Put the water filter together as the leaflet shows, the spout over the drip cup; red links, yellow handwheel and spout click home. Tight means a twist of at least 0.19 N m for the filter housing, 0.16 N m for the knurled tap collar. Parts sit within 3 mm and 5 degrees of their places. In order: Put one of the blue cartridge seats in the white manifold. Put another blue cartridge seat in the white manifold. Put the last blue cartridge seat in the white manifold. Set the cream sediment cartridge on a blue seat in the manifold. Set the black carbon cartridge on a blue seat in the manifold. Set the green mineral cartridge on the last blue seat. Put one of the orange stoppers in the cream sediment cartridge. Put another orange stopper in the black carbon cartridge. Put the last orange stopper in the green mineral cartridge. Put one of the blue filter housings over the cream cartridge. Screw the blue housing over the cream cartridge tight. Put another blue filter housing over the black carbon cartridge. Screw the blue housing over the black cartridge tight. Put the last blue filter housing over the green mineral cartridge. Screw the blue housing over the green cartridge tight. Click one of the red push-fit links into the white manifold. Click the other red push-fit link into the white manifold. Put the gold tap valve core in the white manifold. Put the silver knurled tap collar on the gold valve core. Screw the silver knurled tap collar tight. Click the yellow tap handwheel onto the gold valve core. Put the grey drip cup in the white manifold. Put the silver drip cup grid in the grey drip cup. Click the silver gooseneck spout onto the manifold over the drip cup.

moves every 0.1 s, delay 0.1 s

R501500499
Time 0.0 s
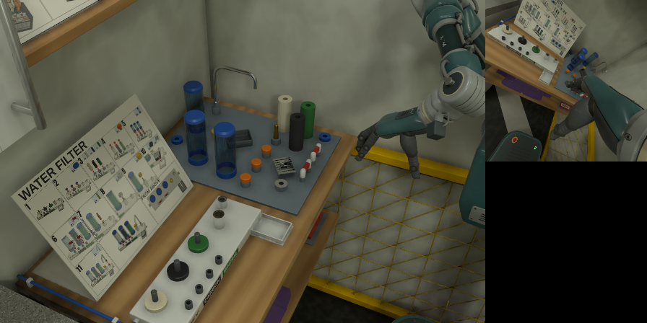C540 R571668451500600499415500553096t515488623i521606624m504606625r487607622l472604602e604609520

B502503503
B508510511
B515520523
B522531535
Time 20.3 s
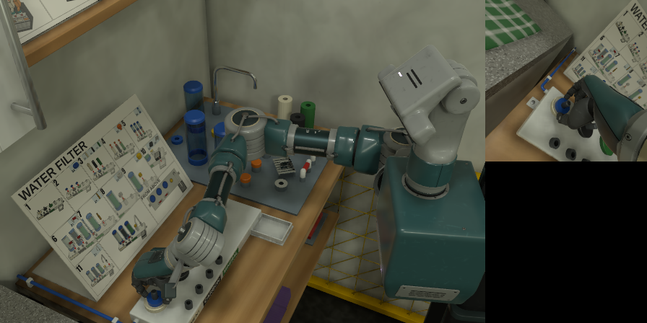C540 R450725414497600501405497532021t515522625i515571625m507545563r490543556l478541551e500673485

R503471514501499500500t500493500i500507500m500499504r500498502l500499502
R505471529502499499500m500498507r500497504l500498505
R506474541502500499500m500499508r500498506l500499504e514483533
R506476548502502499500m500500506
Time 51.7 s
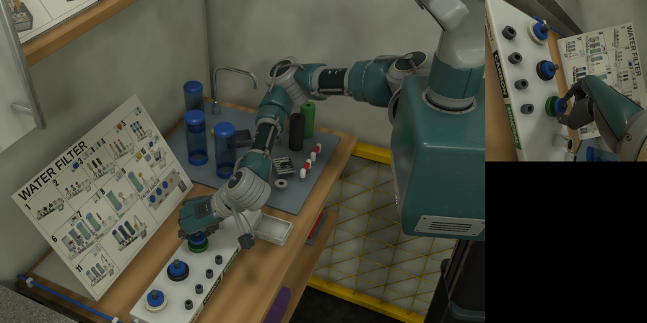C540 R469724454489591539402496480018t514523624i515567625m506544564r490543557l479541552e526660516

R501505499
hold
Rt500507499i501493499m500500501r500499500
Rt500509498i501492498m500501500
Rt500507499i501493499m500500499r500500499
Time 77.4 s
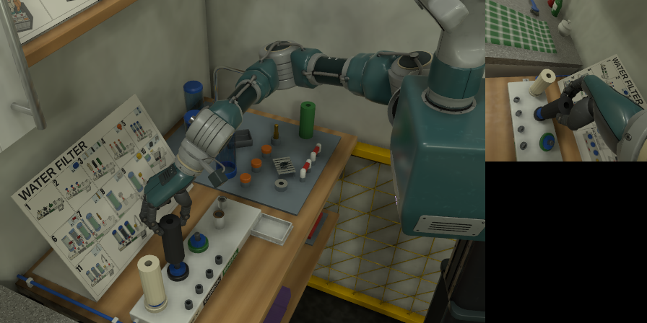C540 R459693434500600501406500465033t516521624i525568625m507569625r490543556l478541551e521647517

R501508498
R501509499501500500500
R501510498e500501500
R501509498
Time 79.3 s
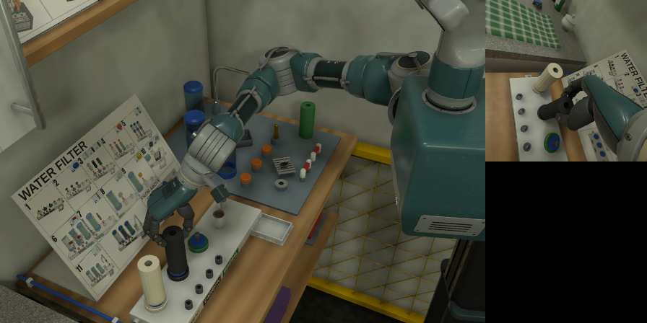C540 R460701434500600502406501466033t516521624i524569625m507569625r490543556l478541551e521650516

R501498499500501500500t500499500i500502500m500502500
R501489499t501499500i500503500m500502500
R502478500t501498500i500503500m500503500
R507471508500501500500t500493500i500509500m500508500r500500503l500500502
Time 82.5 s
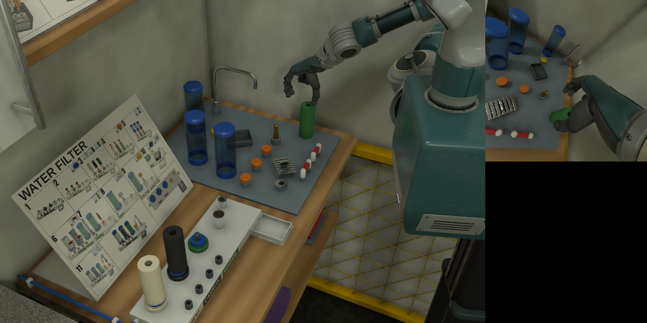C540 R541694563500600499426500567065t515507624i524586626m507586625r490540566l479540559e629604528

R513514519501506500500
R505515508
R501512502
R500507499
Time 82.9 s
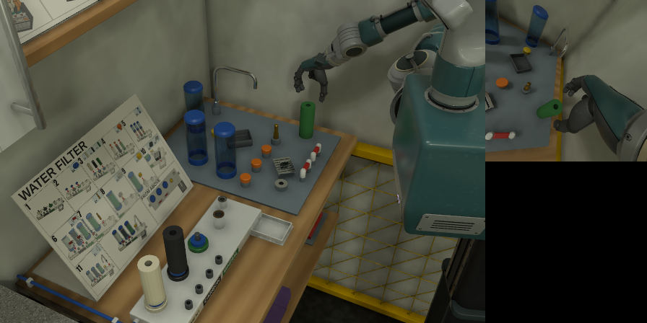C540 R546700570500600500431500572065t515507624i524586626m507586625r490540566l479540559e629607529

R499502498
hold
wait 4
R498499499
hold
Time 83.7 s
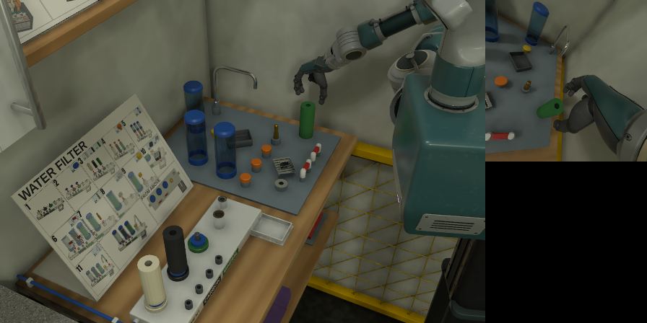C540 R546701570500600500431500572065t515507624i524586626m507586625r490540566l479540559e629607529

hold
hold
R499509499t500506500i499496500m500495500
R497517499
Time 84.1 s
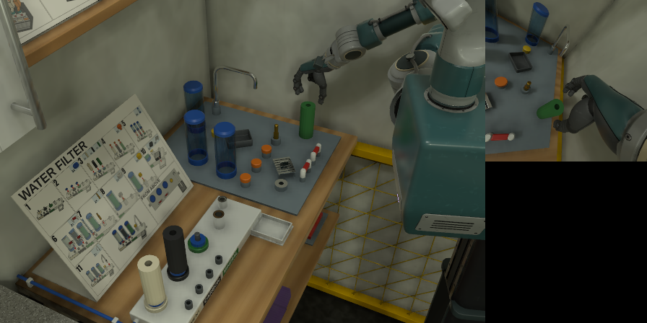C540 R546701571500600500431500572065t515507624i524586626m507586625r490540566l479540559e629607529

R497520499t500505500i500495500m500495500
R498519499t500504500i500495500m500495500
R499515499t500504500i500495500m500495500
R499510499t500504500i500495500m500495500
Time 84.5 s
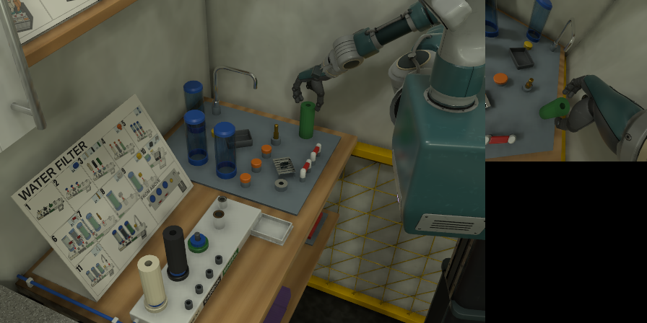C540 R545709571500600500431500572051t515513624i524580626m507579625r490540566l479540559e626613532

R500505499t500504500i500495500m500495500
Rt500504500i500495500m500495500
Rt500504500i500494500m500495500
Rt499504500i500494500m500495500
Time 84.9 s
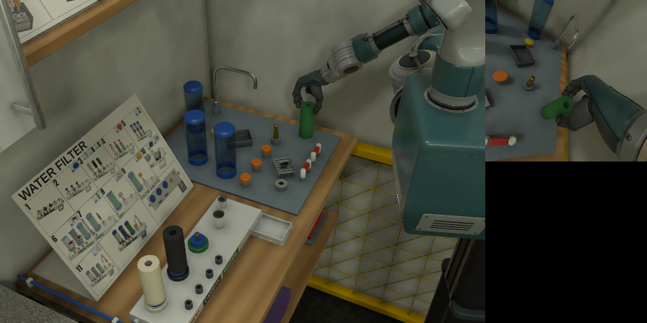C540 R545711571500600500431500572040t516518624i524573626m507573625r490540566l479540559e626614532

Rt499504500i500494500m500495500
Rt500503499i500498499m500498499
Rt501514497i499494498m500495497r500500498l500500499
Rt502523494i499490497m499491496r500500497l500500497
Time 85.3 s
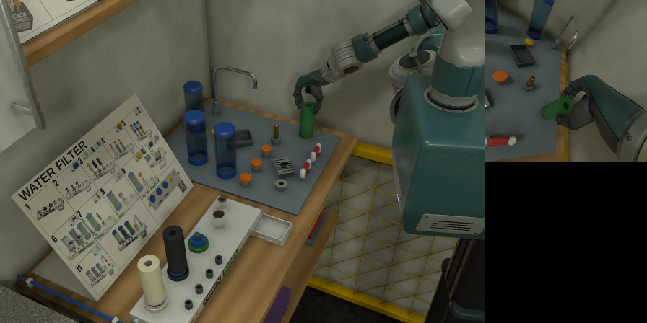C540 R545711571500600500431500572036t515519624i524570625m507570625r490540566l479540559e626614532

Rt503526493i498488497m499488496r500500497l501500497
Rt503526493i498487497m499487496r500500497
Rt502526493i498486497r500500497l501501498
Rt502527493m500487496r500500497l500500498
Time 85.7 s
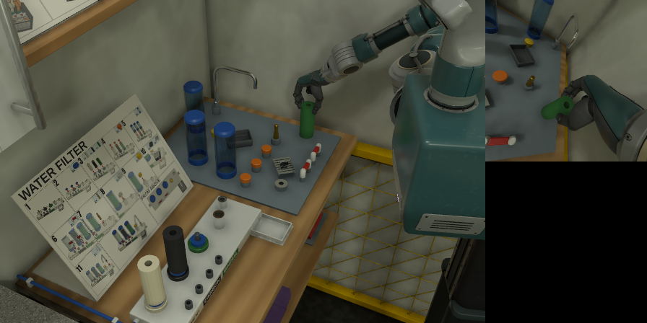C540 R545712571500600500431500572033t516521624i523569625m506569625r490540562l479540556e626614532

R500497498t502528492i499486496m500487495r500500497l500500498
R499487497r500501497l500500498
R496477494500498500500m500486495l500501498
R487475479500495500500r500501498l500501498
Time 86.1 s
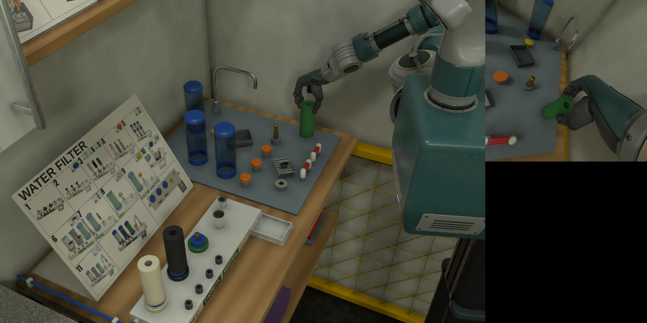C540 R545708570500600500431500572033t516521624i524568625m506569625r490540559l479540553e627611531

R477479464500491500500
R470485455500489500500
R468491452500488499500r499501499l500501499e490508508
R468494451500488500500
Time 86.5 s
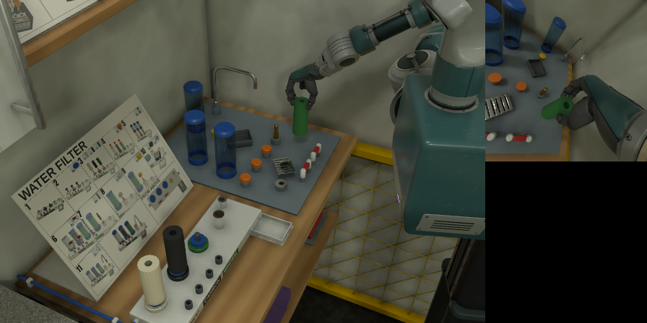C540 R537701558500600500423500564033t515521624i524568625m506569625r490541557l478541552e626610531

R468493450499488500500
R468493450499488500500r500502499
R468493450500488500500
R468493451500488500500
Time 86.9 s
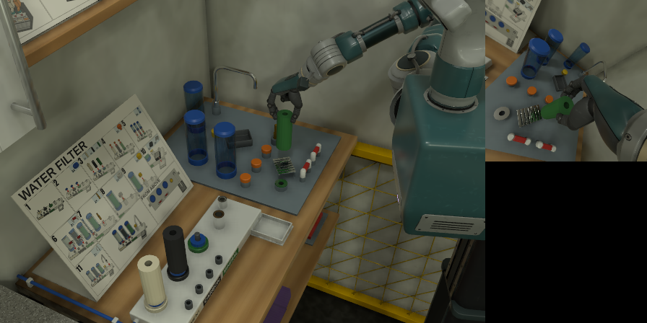C540 R522698535500600500412500548033t515521624i524568625m506569625r490543556l478542551e616615538

R468493451500488500500
R469493451500488500500
R469493451500488500500
R469493451500488500500
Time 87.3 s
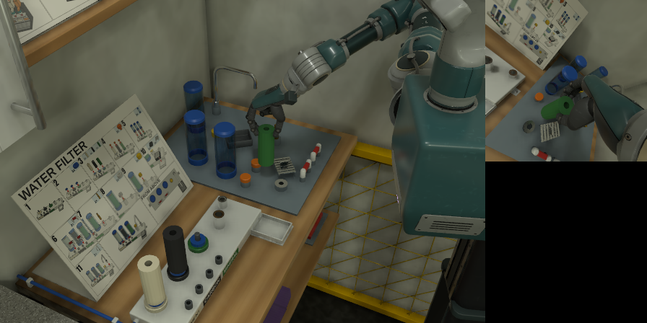C540 R508695515500600500405500532033t515521624i524568625m506569625r490543556l478542551e600623544

R469493451500487500500
R469492451500487501500
R469492451500488501500
R469493451500488500500e444516496
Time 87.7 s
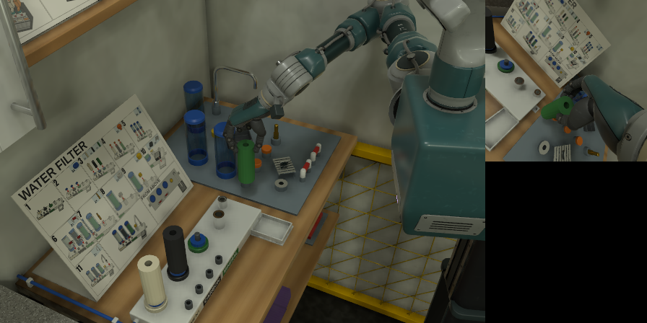C540 R495693494500600500401500514033t515521624i524568625m506569625r490543556l478542551e577632546

R469493451500488500500e443510492
R469492452500488501500e446509488
R470492451500488501500
R471493452500488500500
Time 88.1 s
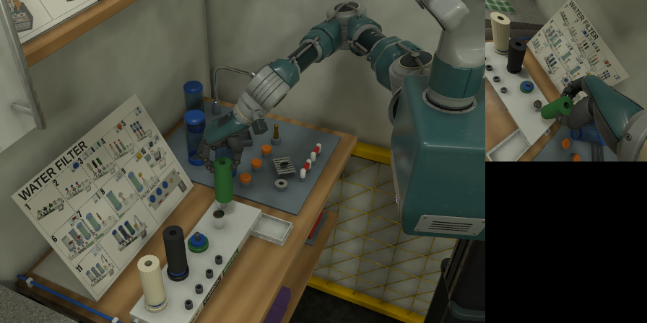C540 R481690474500600500400500497033t515521624i524568625m506569625r490543556l478542551e553637540

R472494454500489500500
R477499463499491501500
R483505473499494501500
R492510486500497500500
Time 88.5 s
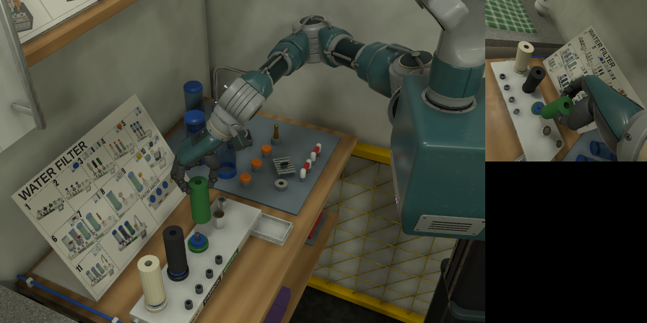C540 R470689457500600500402500482033t515521624i524568625m506569625r490543556l478542551e537641532

R499511495
R502507499
R502502499500500501500
hold
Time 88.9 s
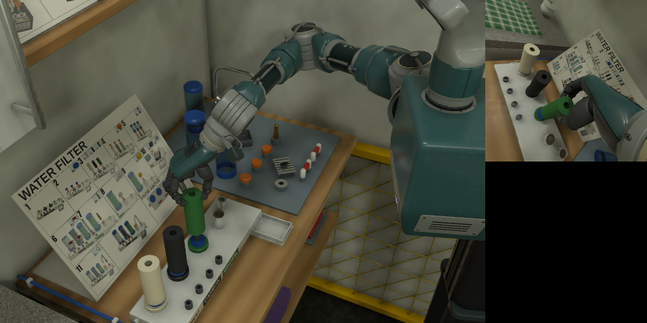C540 R469693455501600500402501480033t515521624i524568625m506569625r490543556l478542551e536642531

hold
hold
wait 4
R502503498500500499500
R503507497e500500500
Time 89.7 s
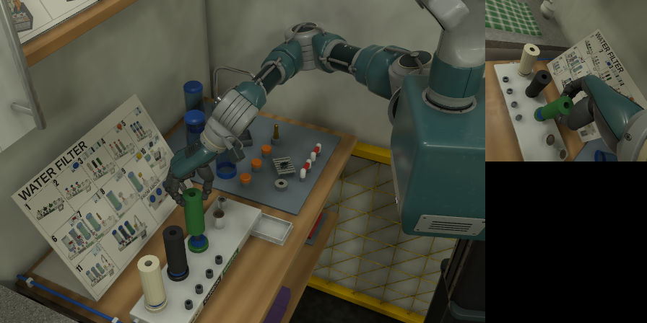C540 R469693455500600500402500480033t515521624i524568625m506569625r490543556l478542551e536642531

R503509497e500501500
R501508498e501501501
R501509499e502503501
R501510499
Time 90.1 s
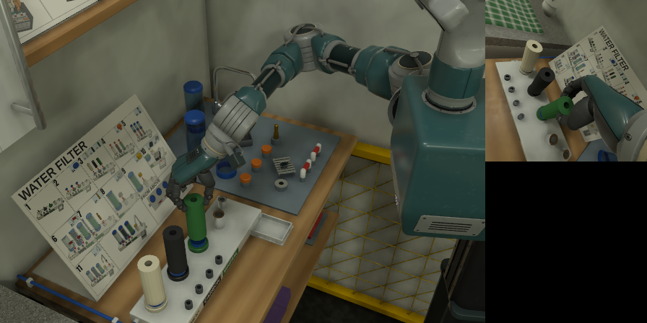C540 R469697454501600500402501480033t515521624i524568625m506569625r490543556l478542551e536643531

R501510499
R501508498
hold
hold
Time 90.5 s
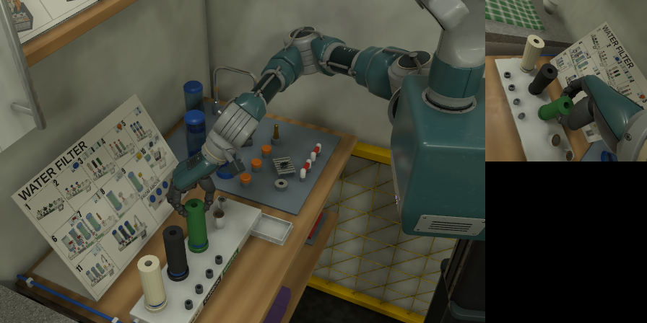C540 R469701454501600500402501480033t515521624i524568625m506569625r490543556l478542551e536645530

Rt503528492i497486496m500487496
hold
R501500499t502522495i498489497m500490497
R501500499500501500500t501508499i500496499m500497499
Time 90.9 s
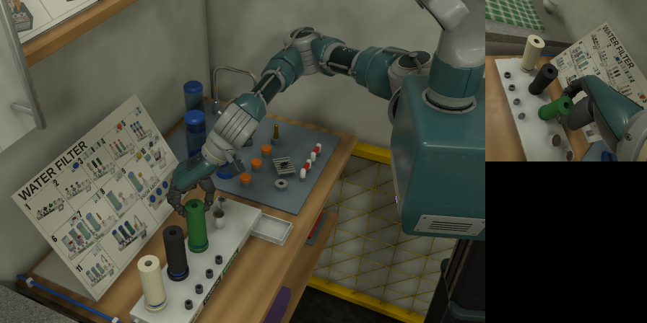C540 R469701454501600500402501480033t516521624i524568625m506569625r490543556l478542551e536645530

R501499499500502500500t500499500i501500500m500501500
Rt500499500i500501500
R501497499t500499500i500502500m500502500
R501488499t500499500i500503500m500502500
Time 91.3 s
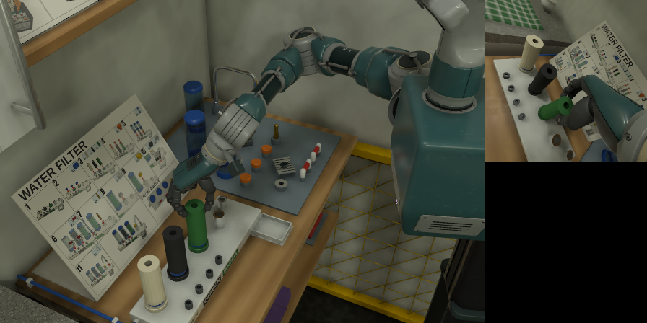C540 R469701454501600500402501482037t516518625i525570625m506571626r490543556l478542551e536645530

R502479501500501500500t500496500i500507500m500506500r500499501l500499501
R508477512500504500500t500493500i500509500m500508500r500499502l500500503
R516481526500508500500t500495500i499507500r500498506l500499504
R522487539500512501500t500498500r500499504l501497504
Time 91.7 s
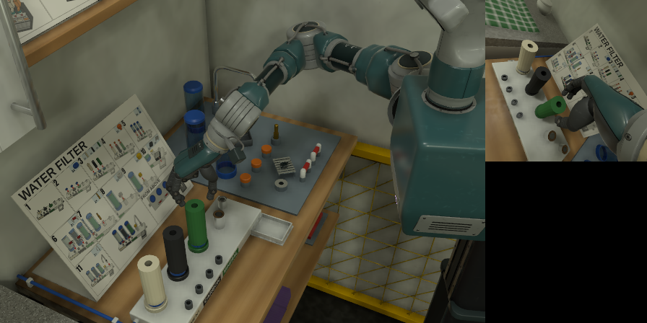C540 R471693458501600499401501486050t515514625i525578625m506578626r490542557l478542553e538642532

R525492545500515501500r500499506l501498505
R526495548501517500500r500499505
R526495548501518500500r500499503
R526495547501517501500r500500502l500500502
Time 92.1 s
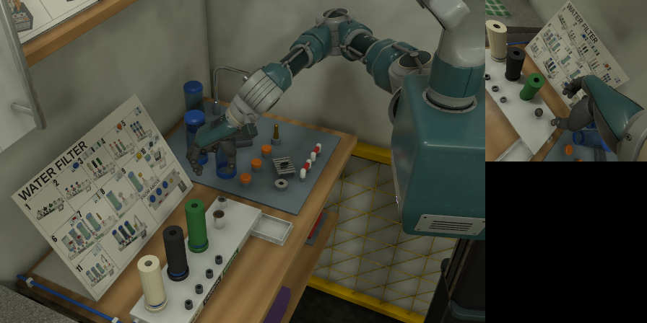C540 R481690478499600500400500508052t515513625i524580625m506580626r490540565l479539558e555638541

R526494547500517501500r500500501
R526495547500517500500
R526495547501517500500
R526495548501517500500
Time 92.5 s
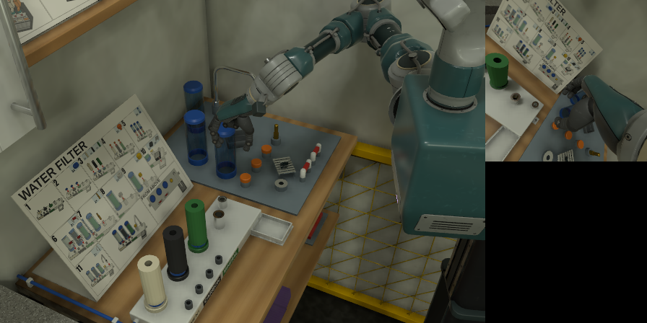C540 R492687498498600500406498533052t515513625i524580625m506580626r490540566l478539560e576632545

R525496548501518500500
R525504546501517500500
R523514543501516500500e533490495
R519530535500513500500e522495497
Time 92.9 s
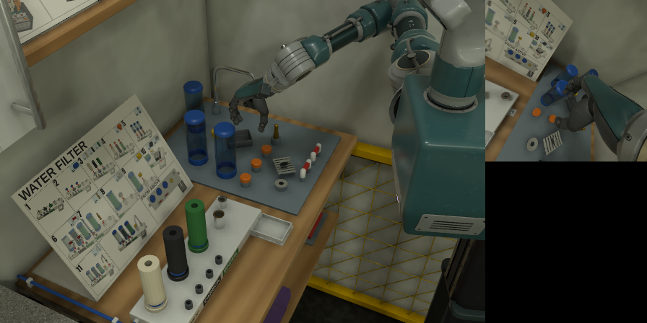C540 R502688519498600501417497555052t515513625i524580625m506580626r490540566l478539560e594625545

R514541525500509501500
R508549513501505500500
R504551504501503500500
R501544500
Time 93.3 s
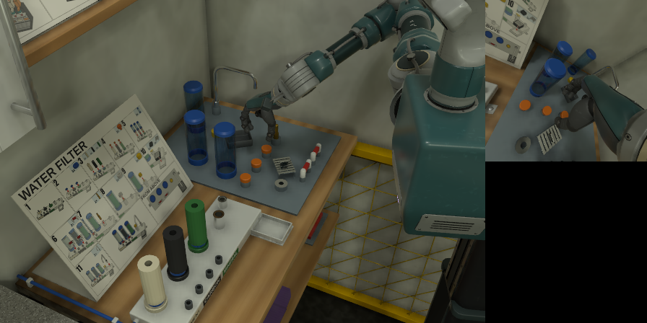C540 R507708529498600502424497565052t515513625i524580625m506580626r490540566l478539560e595625545

R501535499
R501524498
R501515498
R501506499
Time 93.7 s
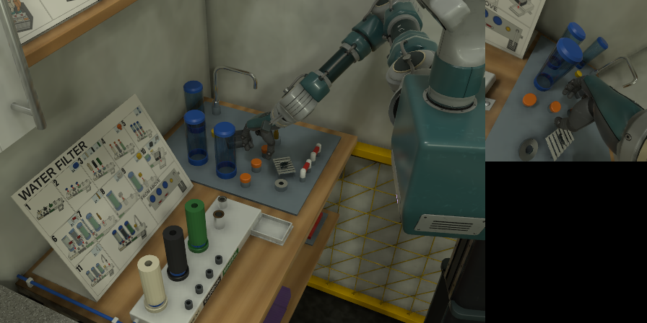C540 R507720529497600502424497565052t515513625i524580625m506580626r490540566l478539560e590628545

hold
hold
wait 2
R498506500t500505500i500495500m500495500
R497513501
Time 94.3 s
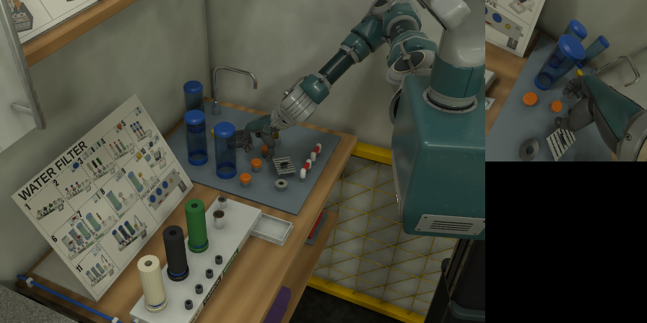C540 R507720529497600502424497565052t515513625i524580625m506580626r490540566l478539560e589629545

R497517501t500505500i500495500m500494500
R499515501t499505500i500495500m500494500
R500512500i500495500m500494500
R501508499t500504500i500495500m500494500
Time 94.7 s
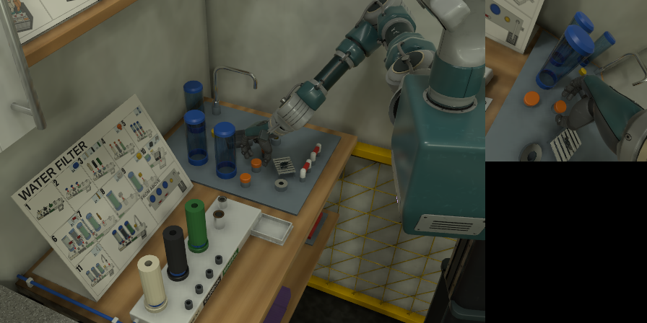C540 R506727530497600502424497565038t515519625i524573626m506572626r490540566l478539560e585632546

Rt500505500i500495500m500494500
Rt500505500i500495500m500494500
Rt500505500i500494500m500494500
Rt500505500i500494500m500499500
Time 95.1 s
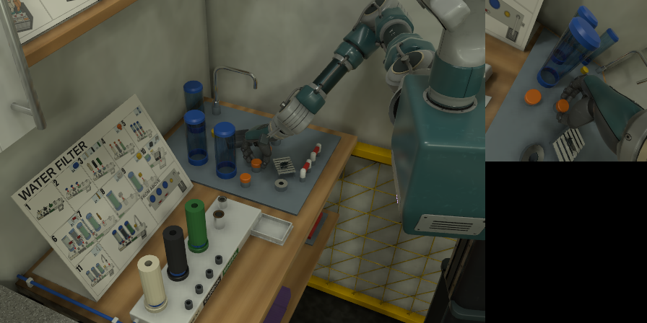C540 R506729530497600502424497565027t515524625i524567626m506566626r490540566l478539560e585632546

Rt500502500i500499500m500498499
Rt501508498i499497499m500495498r500500499l501500499
Rt501514496i499494498m499492497r500500497l501500497
R501500499
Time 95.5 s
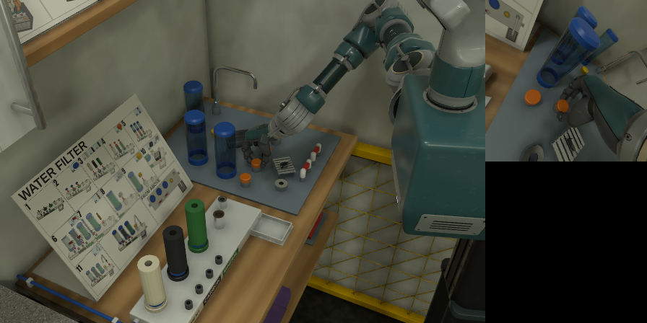C540 R506729530497600502424496565024t515526625i524565626m507564626r490540565l479539559e585632546

Ri499493498m500492497r500500497l501500497
Rr500500497l501500497
Ri499493498m500492497
Rr500500497l500500498
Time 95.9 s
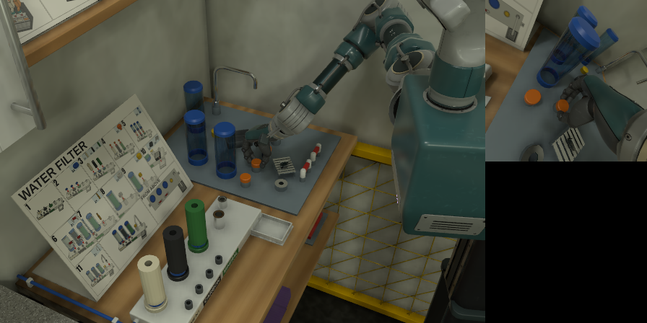C540 R506729530497600502424496565023t515526624i524565626m507564626r490540561l479539555e585632546

R501497498
R501488498t501513497r500501497l500500498
R501476499
R501463499
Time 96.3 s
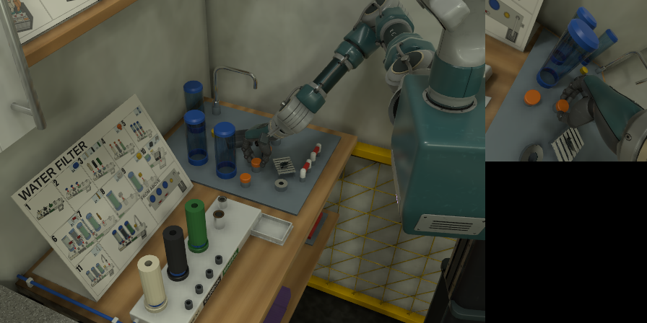C540 R506726530497600502424496565023t515526624i524565626m506564626r490541558l479539553e587631546

R501453499r499501498l500501499
R500447498
R499446497500499500500t501515496i499492498m500492497r500501499l500501499
R495449488500496500500t501517496m500491497r500502499l500501499
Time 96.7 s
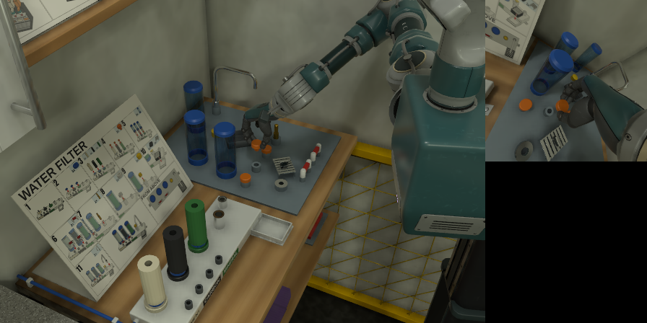C540 R506706529497600502424496565023t515526624i524564625m506564626r490542556l478540552e596624545

R490456476500493500500t501519495i499491497m499490496
R483471463500489499500l500501500
R477486454500486499500l500501500
R475495450500485500500
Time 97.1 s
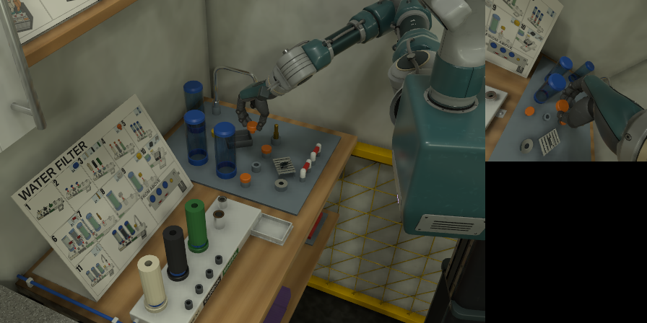C540 R501691518498600502417497555022t515526624i524564625m506563626r490543556l478541551e591626545

R476496449500485500500
R476496449500485500500e456513500
R476496449500485500500
R476495449500486501500
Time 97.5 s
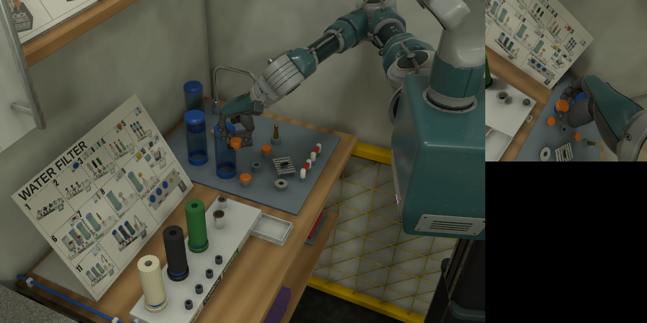C540 R490689497498600501407497536022t515526625i524564625m506563626r490543556l478542551e571633545

R477496449500486501500
R477496449500485501500
R477496449499485500500e455507485
R477496449499485500500e455505481
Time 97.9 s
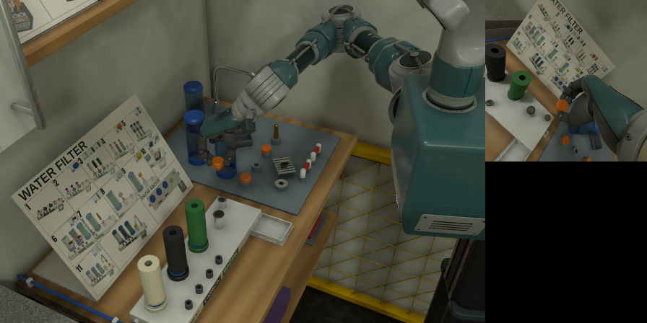C540 R481688479497600501402497518022t515526625i524564625m506563626r490543556l478542551e556637541

R476495449500485501500e457504480
R476496449500485501500e458504476
R477496450500485500500
R477496450500485500500
